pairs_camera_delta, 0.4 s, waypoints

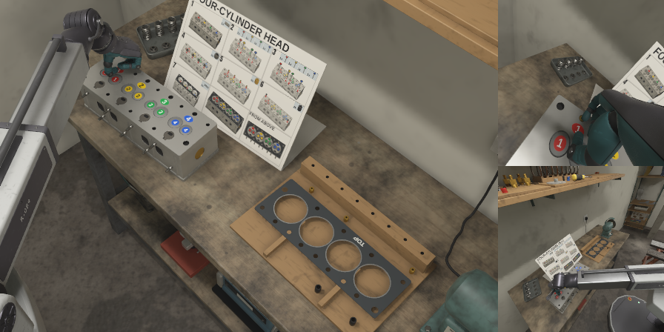R -331 -248 1615, -12 66 74, 70 -47 53, 7, tips 17 28 104, 19 63 101, 7 37 86, -9 32 78, -19 32 71. Base. Camera 1274, 0 -58 -81

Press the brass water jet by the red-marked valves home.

position x=-2 y=+7 z=+8 rotation rx=-0.4 ry=-0.2 rz=+0.1 grip=+4 thumb thumb_x=+0 thumb_y=+0 thumb_z=+0 index index_x=-3 index_y=+9 index_z=+8 middle middle_x=+0 middle_y=+0 middle_z=+0 ring ring_x=+0 ring_y=+0 ring_z=-1 little little_x=+1 little_y=+1 little_z=+0 | base forward=+0 left=+0 turn_left=+0.0
